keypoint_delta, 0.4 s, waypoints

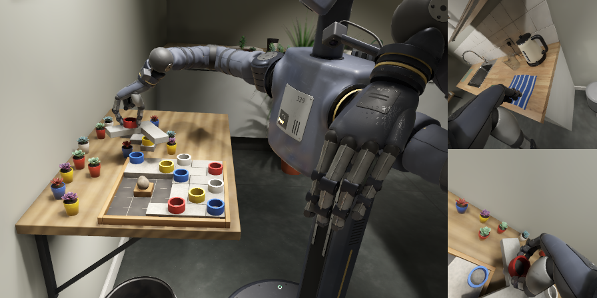R -277 410 1031, 1 100 -4, -100 2 8, 35, tips 14 20 124, 23 69 125, 5 71 125, -10 43 56, -22 42 51. L 155 220 359, 0 100 0, 68 0 74, 96, tips 15 12 123, 21 -106 124, 4 -106 125, -13 -107 122, -28 -104 102. Camera 1410, 3 43 90, 100 -6 0

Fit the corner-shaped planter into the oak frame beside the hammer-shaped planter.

R506498446491500513522501486t503541484i498481494m500481492r500500500l501499501 L501500500
